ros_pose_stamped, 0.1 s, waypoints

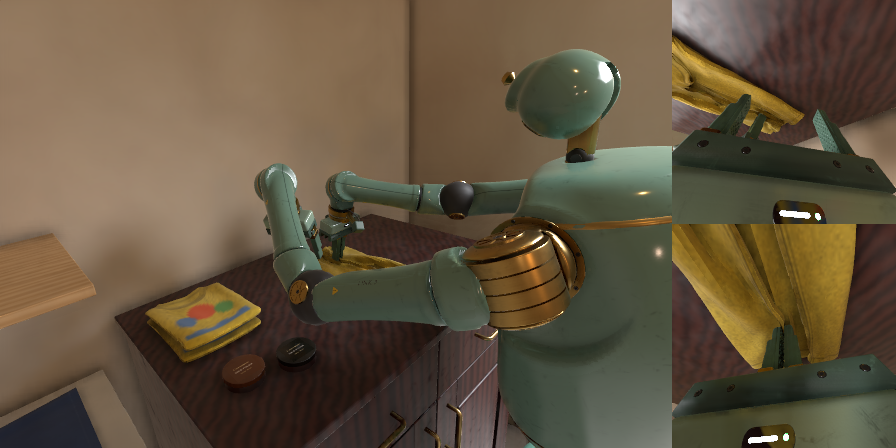R 657 -2 26, 19 0 -98, 0 100 0, 3. L 633 145 97, 15 -34 -93, 91 42 -1, 88. Base. Camera -73 672 487, 69 -64 -35, -70 -72 -6
right_pose: {position: {x: 0.6571, y: -0.0020, z: 0.0263}, orientation: {x: 0.002, y: 0.996, z: -0.001, w: 0.093}}
right_gripper: {position: 0.0033}
left_pose: {position: {x: 0.6332, y: 0.1447, z: 0.0972}, orientation: {x: 0.527, y: 0.829, z: -0.105, w: 0.157}}
left_gripper: {position: 0.0881}
base: {forward: 0.0000, left: 0.0000, turn_left: 0.000}

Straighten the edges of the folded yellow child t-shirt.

right_pose: {position: {x: 0.6570, y: 0.0014, z: 0.0256}, orientation: {x: 0.003, y: 0.996, z: 0.008, w: 0.093}}
right_gripper: {position: 0.0223}
base: {forward: 0.0000, left: -0.0006, turn_left: 0.000}
